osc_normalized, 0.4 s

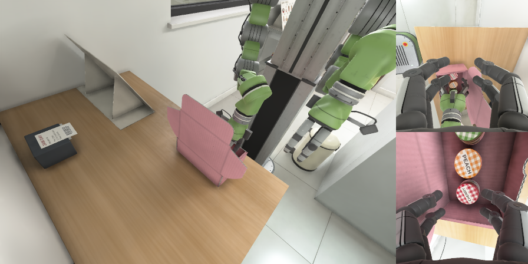R 536 63 92, 27 0 -96, -96 0 -27, 64, tips 18 -40 146, 18 40 147, -18 41 146, -18 -40 146. L 512 246 275, 29 -3 -96, 96 1 29, 41, tips 18 28 147, 18 -29 147, -18 -29 147, -18 29 147. Base. Camera 939 239 619, -55 -42 -72, -69 71 11

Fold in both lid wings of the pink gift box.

[-0.003, -0.428, 0.458, 0.046, 0.130, 0.003, 0.54, -0.001, 0.097, 0.001, 0.000, -0.100, 0.000, 0.000, -0.097, 0.001, 0.000, 0.091, 0.001, 0.269, -0.503, -0.049, -0.078, 0.398, -0.026, 0.54, 0.000, -0.006, 0.000, 0.000, 0.009, -0.004, 0.000, 0.013, -0.004, 0.000, -0.009, -0.004, 0.000, 0.000, 0.000]
